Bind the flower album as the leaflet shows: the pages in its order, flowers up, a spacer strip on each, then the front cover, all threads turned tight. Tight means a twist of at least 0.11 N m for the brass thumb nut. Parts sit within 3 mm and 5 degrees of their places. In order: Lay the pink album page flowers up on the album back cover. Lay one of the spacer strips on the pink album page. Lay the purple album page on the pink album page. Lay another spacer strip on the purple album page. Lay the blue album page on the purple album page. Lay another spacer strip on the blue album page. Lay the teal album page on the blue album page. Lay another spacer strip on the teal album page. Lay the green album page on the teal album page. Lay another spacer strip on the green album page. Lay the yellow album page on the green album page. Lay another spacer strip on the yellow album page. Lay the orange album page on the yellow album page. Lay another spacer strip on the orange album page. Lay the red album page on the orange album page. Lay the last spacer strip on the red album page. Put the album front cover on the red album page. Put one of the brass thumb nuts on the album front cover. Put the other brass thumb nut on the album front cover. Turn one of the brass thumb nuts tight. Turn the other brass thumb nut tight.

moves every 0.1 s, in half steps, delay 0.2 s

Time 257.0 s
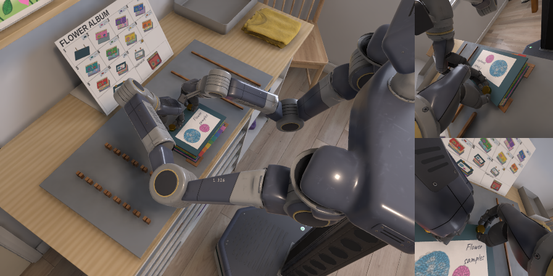C556 R502712427499600500446500584016t515529625i525561626m506561625r490543556l478542551e586699410 L487712403500600501415500448017t515469624i524436625m507437625r490457556l478458551e496661324

R501500497t500499500i500502500m500502500 L506498494t500501500i500498500m500498500
R503500498499500498500t500498500i500503500m500503500 L506498494500500500500t500502500i500497500m500497500
R504500500499488498500t501497500i500504500m500504500 L504500495500488500500t501503500i500496500m500497500
R503498501500466500500t501493500i500509500m500509501r500499502l500499501 L502500496500468500500t501507500i500494500m500493500r500502502l500501501
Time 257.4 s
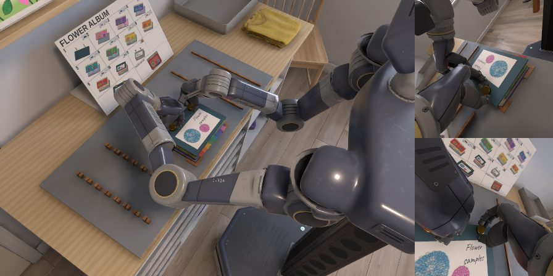C556 R502712427499600500445499583020t514527625i525562626m506562625r490543556l478542551e586699410 L487712403500600500416500446021t514471624i524435625m507435626r490457556l478458551e496662323

R503498501500448500500t501496500m500507501r500498506l501497503 L503498498500442500500t501505500i500496500m500495500r500502506l501502505
R503500501500438500500i499504499m500504500r500499504l501498505 L503498501501420502500r500500505l500501504e508530426
R503500501501434502500r500497504 L503498501501410502500r500500503l501502504
R503498501501434502500r500498504l500500502 L504498500500406500500r500500502l501502503
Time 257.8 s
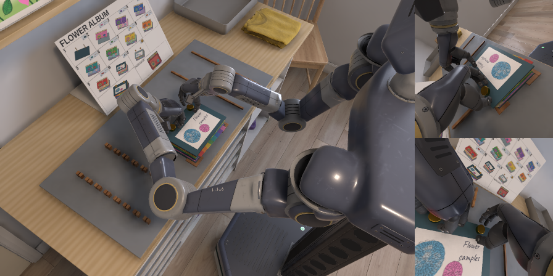C556 R502712427500600500427500568034t515522625i525571626m506570625r490542558l478541552e589700411 L487712402500600500431500427033t515477625i524429625m507429626r490459558l478459553e496666316

R501498502500434500500l500500502 L506498501500406500500r500500502l501501503
R501498502500434500500 L504498502500410500500r500500502
R501500502500436500500r500501502l500500502 L501500502500410500500r500500502
R500500500500436500500l500500502 L501500502500410500500r500500502l500500501
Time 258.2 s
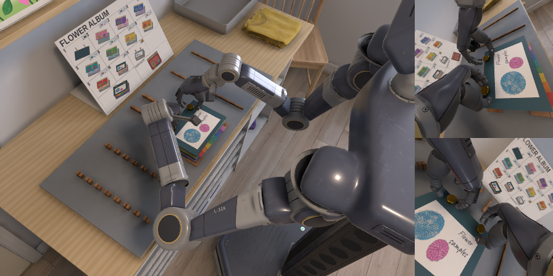C556 R502712427500600500403500524034t515522625i524571625m506571625r490539564l478540556e593701414 L487712402499600499495499400034t515478624i524429625m507429626r490459563l479462557e500672302

R502498499498440501500 L501498502500420500500l500500501e511520529
R503496501499446503500r500500501 L500498500500436500500r500501501l500500501
R502498499501462502500 L502500499498458501500r500501501
R502500499500484500500l501499501 L502500499498482501500
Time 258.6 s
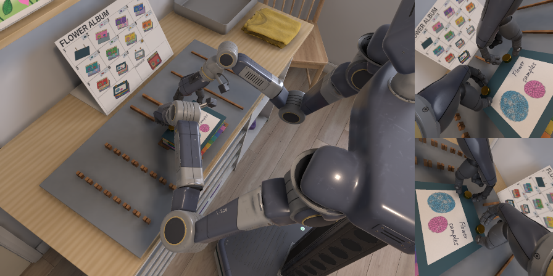C556 R502712427500600500403500476034t515522625i524571625m506571625r490540566l478540559e591699420 L487712403500600500556500417034t515478624i524429625m507429626r490459565l479461559e503677304

hold
R502498499
Rt500506499i500496500m500496500 Lt500495500i499505500m500506500
hold
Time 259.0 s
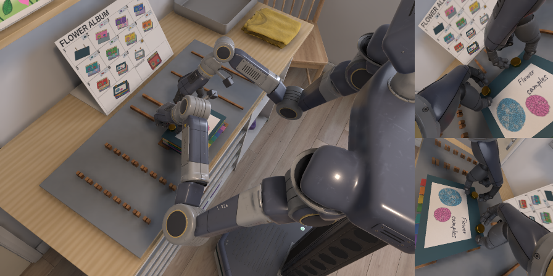C556 R502712427500600500408500460034t515522625i524571625m506571625r490540566l479539560e589697422 L487712403500600500571500430034t515478624i524429625m507429626r490460566l479461559e504678307

Rt500505500i500496500m500495500 Lt500495500i500505500m500506500
Rt500503500i500496500m500495500 Lt500495500i500505500m500506500
Rt500503500i500496500m500495500 Lt500496500i500505500m500501499
Rt500504500i500496500m500495500 Lt500496500i500505500
